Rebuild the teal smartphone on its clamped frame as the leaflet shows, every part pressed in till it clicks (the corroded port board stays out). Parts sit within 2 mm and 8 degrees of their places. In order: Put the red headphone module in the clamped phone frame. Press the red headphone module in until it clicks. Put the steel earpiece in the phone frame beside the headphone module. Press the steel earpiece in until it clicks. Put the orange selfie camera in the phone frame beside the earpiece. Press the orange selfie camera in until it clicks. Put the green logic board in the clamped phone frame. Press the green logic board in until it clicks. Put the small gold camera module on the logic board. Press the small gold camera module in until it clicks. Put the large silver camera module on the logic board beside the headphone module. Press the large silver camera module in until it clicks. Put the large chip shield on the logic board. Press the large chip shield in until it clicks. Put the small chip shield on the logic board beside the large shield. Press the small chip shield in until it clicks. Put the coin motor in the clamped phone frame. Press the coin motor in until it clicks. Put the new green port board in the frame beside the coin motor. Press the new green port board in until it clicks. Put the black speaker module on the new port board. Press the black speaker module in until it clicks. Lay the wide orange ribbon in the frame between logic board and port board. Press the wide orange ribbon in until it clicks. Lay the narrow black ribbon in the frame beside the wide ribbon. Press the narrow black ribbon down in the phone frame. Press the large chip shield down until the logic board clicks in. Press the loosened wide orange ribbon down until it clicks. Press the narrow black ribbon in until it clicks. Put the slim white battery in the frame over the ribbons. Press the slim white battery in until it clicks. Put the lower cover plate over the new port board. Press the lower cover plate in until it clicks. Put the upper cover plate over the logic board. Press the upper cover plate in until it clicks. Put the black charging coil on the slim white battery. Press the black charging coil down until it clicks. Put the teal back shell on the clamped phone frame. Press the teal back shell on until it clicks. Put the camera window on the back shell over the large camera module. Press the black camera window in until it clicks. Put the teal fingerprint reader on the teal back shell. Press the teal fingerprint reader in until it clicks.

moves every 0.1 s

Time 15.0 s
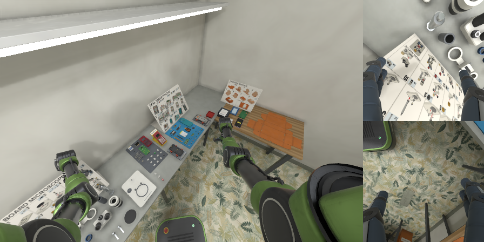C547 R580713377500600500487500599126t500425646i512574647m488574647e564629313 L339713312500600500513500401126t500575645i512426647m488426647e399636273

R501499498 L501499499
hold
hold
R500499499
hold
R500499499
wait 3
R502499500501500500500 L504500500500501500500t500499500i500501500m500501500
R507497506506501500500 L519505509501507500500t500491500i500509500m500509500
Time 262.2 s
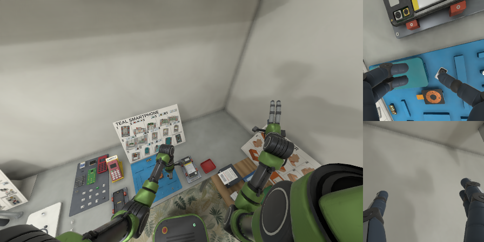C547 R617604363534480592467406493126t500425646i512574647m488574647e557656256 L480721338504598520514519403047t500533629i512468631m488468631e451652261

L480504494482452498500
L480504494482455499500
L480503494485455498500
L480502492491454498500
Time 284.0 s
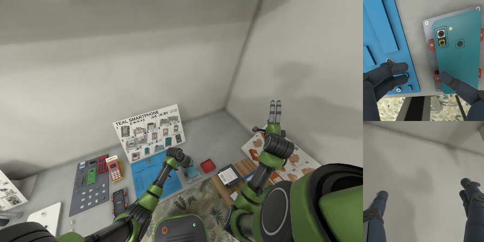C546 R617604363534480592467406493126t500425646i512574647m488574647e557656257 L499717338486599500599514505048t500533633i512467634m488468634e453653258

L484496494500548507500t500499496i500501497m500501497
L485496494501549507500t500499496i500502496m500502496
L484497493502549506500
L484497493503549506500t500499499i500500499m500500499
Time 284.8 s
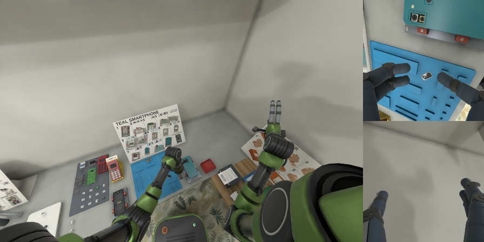C546 R617604363534480592467406493126t500425646i512574647m488574647e557656256 L488715334488595527543530415042t500531630i512471631m488471631e452653256

L482497493506549503500
L482497493507549502500
L482497493507549501500
L482497493507549500500
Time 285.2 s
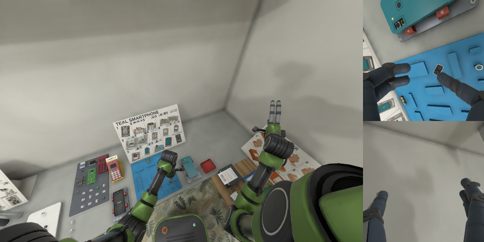C546 R617604363534480592467406493126t500425646i512574647m488574647e557656256 L482714333505592538489538408042t500531630i512471631m488471631e448655249

L483500494506547499500
L485519495505540498500
L489537496504530499500
L493535496502518499500
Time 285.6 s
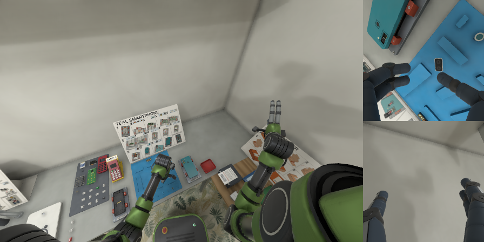C546 R617604363534480592466406493126t500425646i512574647m488574647e557656257 L478721332524590536451543424042t500531630i512471631m488471631e445656244

L497520497
L499506498501503500500
hold
hold
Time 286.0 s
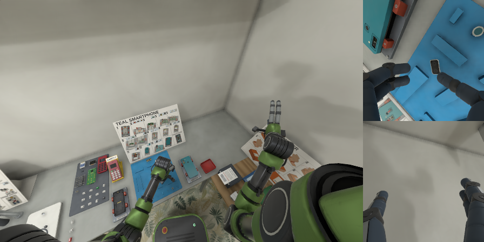C546 R617604363534480592467406493126t500425646i512574647m488574647e557656256 L478725331526590536448544427042t500531630i512471631m488471631e445656243

hold
L499507501
L499513501
L499516501
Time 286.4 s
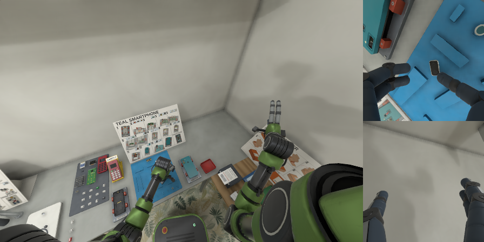C546 R617604363534480592467406493126t500425646i512574647m488574647e557656257 L478727332526590536448544427042t500531630i512471631m488471631e445656243

L500513500
L500509499
L500506499
L501503500
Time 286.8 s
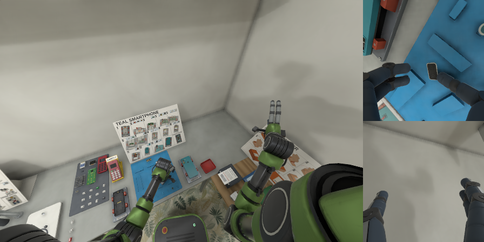C546 R617604363534480592467406493126t500425646i512574647m488574647e557656256 L478731332526590536448544427042t500531630i512471631m488471631e446656244

L502501502
L504500505
L505500508
L506499509
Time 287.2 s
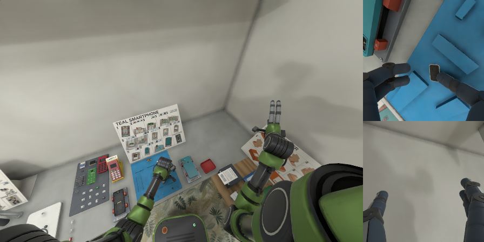C546 R617604363534480592467406493126t500425646i512574647m488574647e557656257 L479731334525590536448544427042t500530630i512471631m488471631e446655246

L506499509
L505500507
L504499505
hold
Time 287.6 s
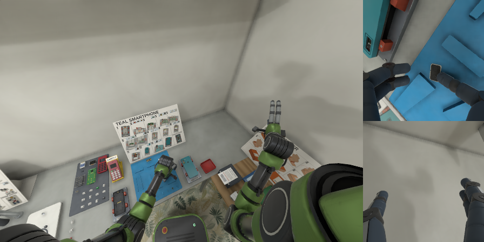C546 R617604363534480592467406493126t500425646i512574647m488574647e557656256 L481731336525590536448544427042t500530630i512471631m488471631e448655249

L500500499
hold
hold
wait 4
L498488499
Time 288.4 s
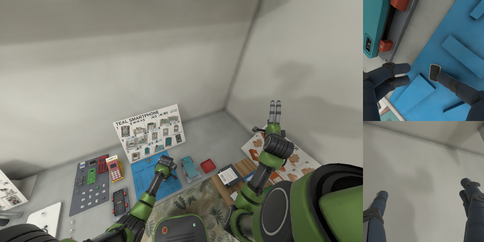C546 R617604363534480592467406493126t500425646i512574647m488574647e557656256 L481731336525590536448544427042t500530630i512471631m488471631e448655249

L499478499500498500500t500496500i500505500m500505500
L499479499499492501500t500489500i500511500m500512500
L500488498497483501500t500493497i500505498m500505498
L500497498495471502500t500498500i500503500m500503500
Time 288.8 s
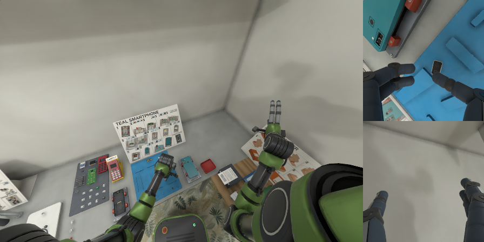C546 R617604363534480592466406493126t500425646i512574647m488574647e557656257 L481725336520591537457542420026t500522628i512479630m488478630e447655249

L500500498494460502500t500498499i500502499m500502499
L500501498493454502500t500489495i500509497m500510497
L500501498492452501500t500498501i500503500m500503500
L500500498492451500500t500497499i500503499m500503499
